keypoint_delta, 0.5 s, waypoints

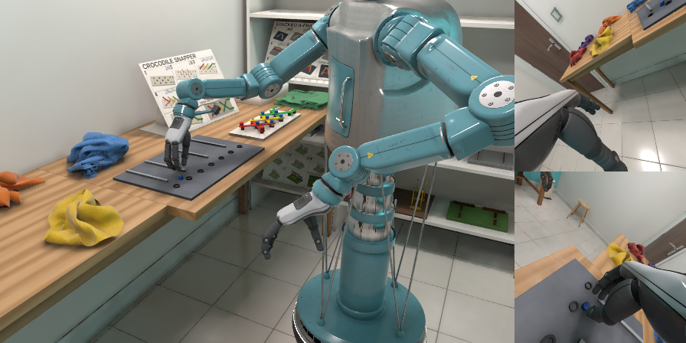R -228 511 1193, 0 100 0, -43 0 -91, 23, tips 15 28 125, 24 66 126, 6 66 126. L 77 542 801, 0 100 0, 99 0 14, 96, tips 15 12 123, 21 -106 124, 4 -106 125. Base. Camera 569, 0 41 91, 100 0 0

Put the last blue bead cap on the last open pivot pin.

R500533499501500506497500498t500500500i500500500m500500500 L500500500 B500500500
